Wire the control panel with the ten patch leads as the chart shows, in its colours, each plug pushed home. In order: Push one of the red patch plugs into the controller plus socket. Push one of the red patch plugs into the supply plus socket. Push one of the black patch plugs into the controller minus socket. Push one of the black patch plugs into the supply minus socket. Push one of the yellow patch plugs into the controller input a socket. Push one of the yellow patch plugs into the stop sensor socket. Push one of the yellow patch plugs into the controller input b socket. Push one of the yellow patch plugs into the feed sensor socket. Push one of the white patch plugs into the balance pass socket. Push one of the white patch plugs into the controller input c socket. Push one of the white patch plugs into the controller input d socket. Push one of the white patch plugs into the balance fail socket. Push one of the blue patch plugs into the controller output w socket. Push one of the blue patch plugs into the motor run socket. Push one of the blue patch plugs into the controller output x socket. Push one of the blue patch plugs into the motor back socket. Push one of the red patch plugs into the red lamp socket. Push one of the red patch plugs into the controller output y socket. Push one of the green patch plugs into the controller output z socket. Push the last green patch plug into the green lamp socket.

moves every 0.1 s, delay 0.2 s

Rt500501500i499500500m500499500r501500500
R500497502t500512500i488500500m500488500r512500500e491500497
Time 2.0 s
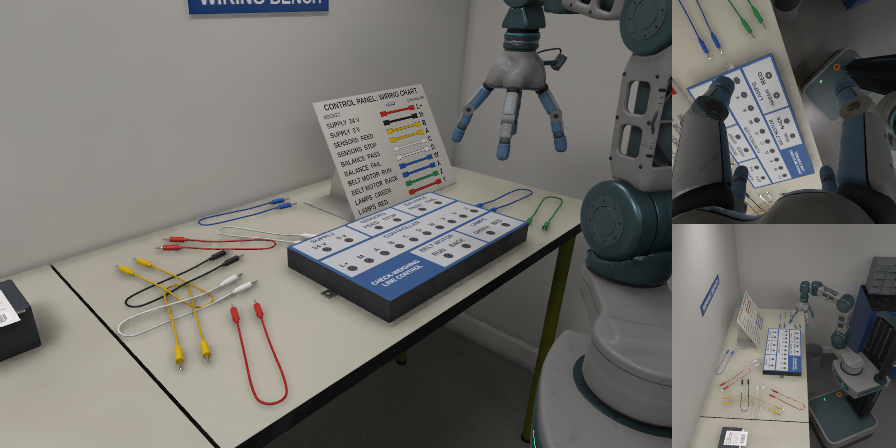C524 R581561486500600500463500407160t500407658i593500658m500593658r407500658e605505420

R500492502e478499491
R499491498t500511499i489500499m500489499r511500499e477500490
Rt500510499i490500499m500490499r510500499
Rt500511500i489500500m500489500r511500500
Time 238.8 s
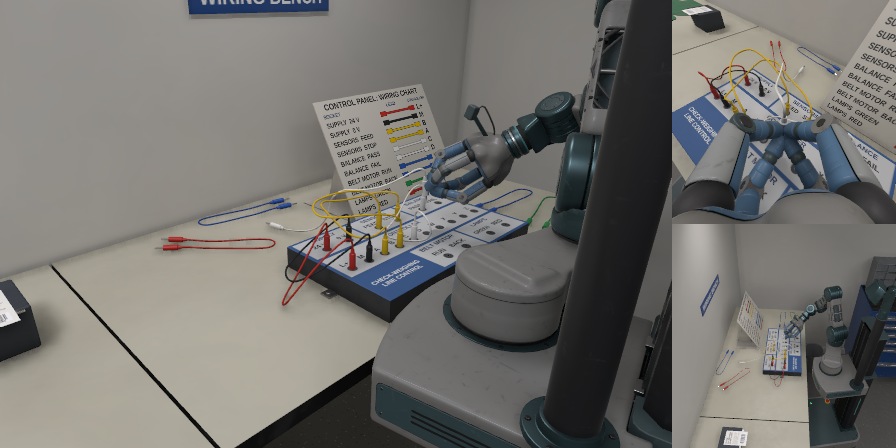C524 R551592492419557513548553570004t500486655i513500654m500509653r492500652e607502449

R500514500t500520487i470500477m500473479r526500480
R500506500t500518489i473500481m500477483r522500484
Rt500513493i481500488m500484490r515500490
Rt500508496i487500493m500490495r509500495
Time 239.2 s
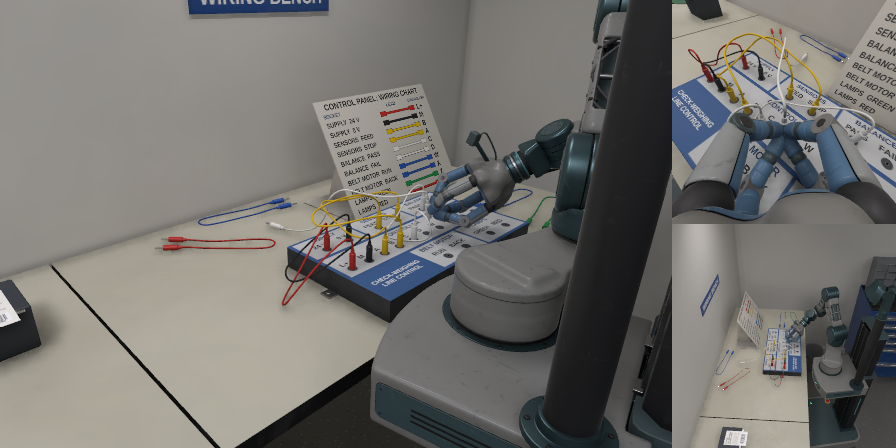C524 R552601491419557513548553570004t500486655i513500654m500509653r492500652e609505454

Rm500490494
hold
hold
R500501500
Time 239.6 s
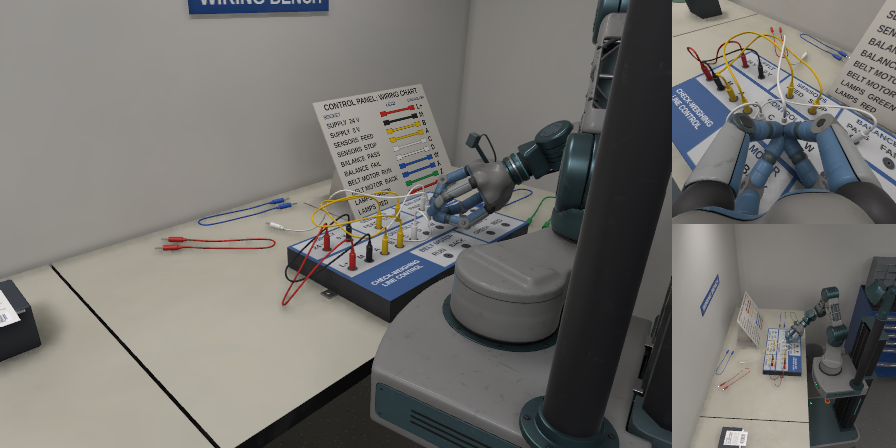C524 R552601492419557513548553570005t500486655i513500655m500510653r491500653e609505454

R500502500
hold
hold
hold
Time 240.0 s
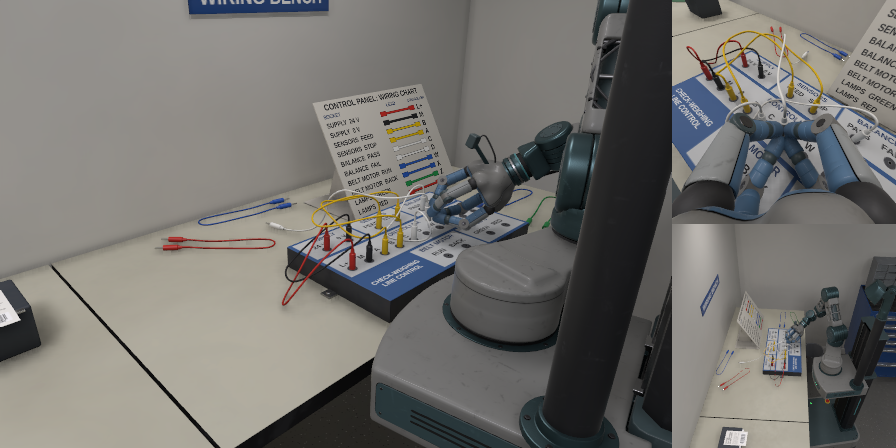C524 R552602491419557513548553570005t500486655i513500655m500510653r491500653e609506454

R499503500
R498507500501500500500
R498509500
R499508500
R500504500
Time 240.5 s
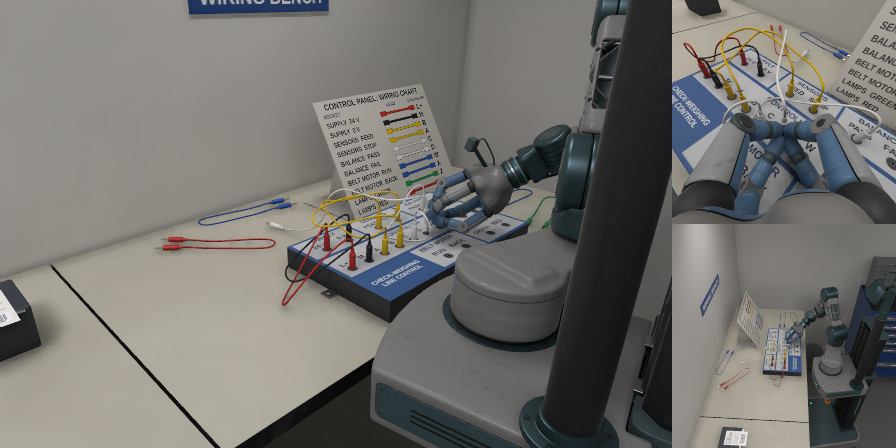C524 R551604492419557513548552570005t500486655i513500655m500510653r491500653e609507456

hold
hold
hold
hold
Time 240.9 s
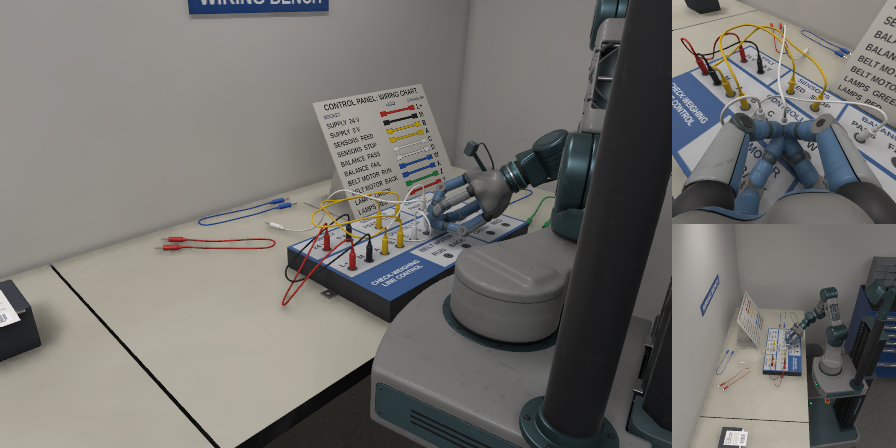C524 R551605492419557513548552570005t500485655i513500655m500510653r491500653e610508457

R502501499499500499500
R505503499498500497500
R504504499498501495500
R501505499499501495500t500509495i485500491m500487492r512500493
